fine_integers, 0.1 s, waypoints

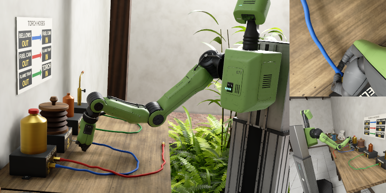R 566 -427 28, -11 -79 -60, 40 52 -76, 0, tips 18 36 106, 18 57 108, 7 45 63, -10 43 56. Base. Camera 1266 889 558, -60 -77 -21, -79 60 6
56562,-42746,2829,6305,26644,-13594,35,1753,3550,10615,1841,5684,10815,678,4486,6272,-991,4313,5577,0,0,0

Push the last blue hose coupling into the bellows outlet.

56683,-42587,2629,6207,26547,-13622,0,1820,4206,10384,1950,5043,10486,680,4494,6273,-986,4232,5624,-8,0,6
